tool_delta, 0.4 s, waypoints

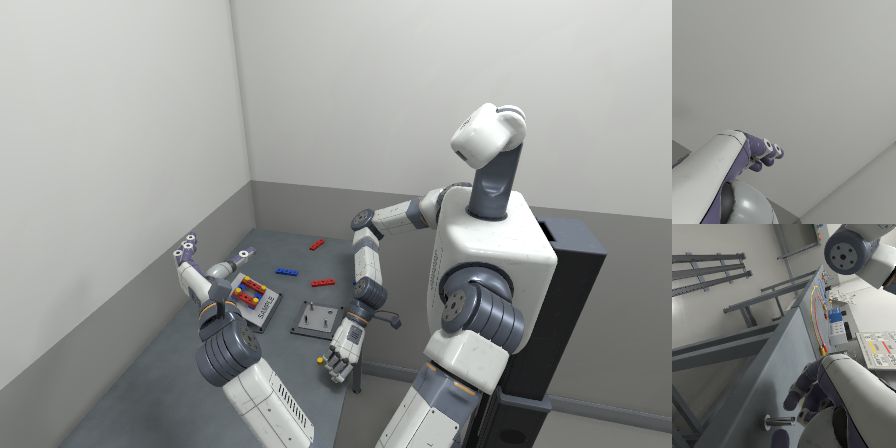R -5 768 614, -54 84 -9, -6 -14 -99, 9, tips 17 30 106, 18 64 108, 7 43 74, -10 41 66, -22 39 60. L -217 358 568, 19 -13 97, 98 14 -17, 96, tips 15 12 123, 21 -106 124, 4 -106 125, -13 -107 122, -28 -104 102. Camera 784, 0 48 88, 100 0 0

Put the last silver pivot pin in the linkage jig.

R499500500500500500492t500505500i500493500m500500500r500500499l501500499 L500500500
